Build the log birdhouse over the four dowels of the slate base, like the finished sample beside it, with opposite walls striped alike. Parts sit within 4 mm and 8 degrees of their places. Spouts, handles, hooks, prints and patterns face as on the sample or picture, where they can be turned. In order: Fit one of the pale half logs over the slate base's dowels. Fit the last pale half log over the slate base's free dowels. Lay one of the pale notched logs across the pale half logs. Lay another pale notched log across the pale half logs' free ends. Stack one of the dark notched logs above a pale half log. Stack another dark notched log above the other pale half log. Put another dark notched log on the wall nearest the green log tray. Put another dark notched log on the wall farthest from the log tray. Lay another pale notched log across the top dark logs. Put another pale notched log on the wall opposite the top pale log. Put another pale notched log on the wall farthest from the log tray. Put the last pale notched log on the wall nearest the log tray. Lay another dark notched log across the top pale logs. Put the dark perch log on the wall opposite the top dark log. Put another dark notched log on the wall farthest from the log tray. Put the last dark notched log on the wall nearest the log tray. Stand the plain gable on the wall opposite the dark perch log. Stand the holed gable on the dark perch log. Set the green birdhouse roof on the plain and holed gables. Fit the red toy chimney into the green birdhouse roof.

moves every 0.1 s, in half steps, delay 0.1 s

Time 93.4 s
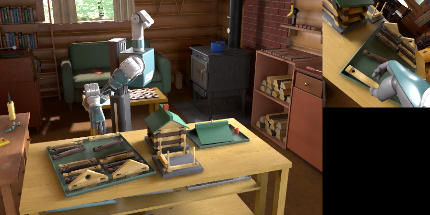C520 R415688686494597521538522410027t515526624i524568626m507568625r490540566l479539560e391677766

hold
hold
R503514502
R501526503
R501530503
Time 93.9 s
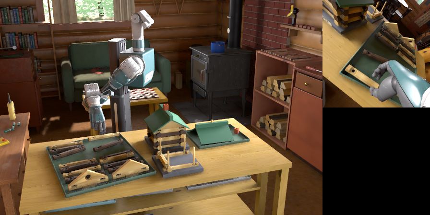C520 R415689686493597521538522410027t515526624i524568626m507568625r490540566l479539560e391677766

R502528501
R503522499
R505514496
R508506488
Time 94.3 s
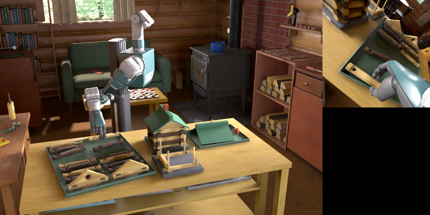C520 R415694686493597522538523410027t515526624i524568626m507568625r490540566l479539560e393679769

R511500479
R514500475
R514500475
R514500475e504508457
